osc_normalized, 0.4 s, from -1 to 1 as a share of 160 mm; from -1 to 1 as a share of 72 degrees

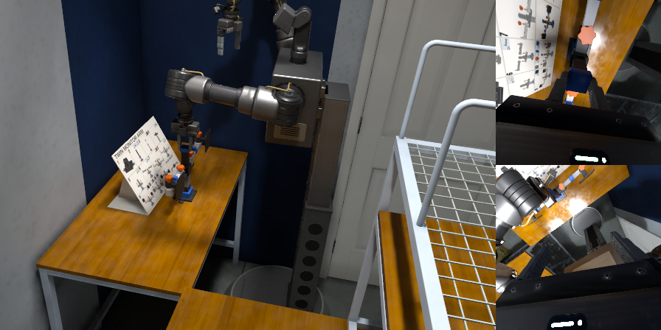R 329 -81 1481, 0 0 -100, -40 -92 0, 110. L 485 -4 1052, 0 -1 -100, -100 4 0, 37. Base. Camera 34 1718 2013, 9 -86 -50, -99 -14 7

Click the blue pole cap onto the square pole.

[0.000, 0.000, 0.000, 0.000, 0.000, 0.000, -1.00, 0.000, 0.000, 0.000, 0.003, -0.001, 0.000, 0.11, 0.000, 0.000, 0.000]
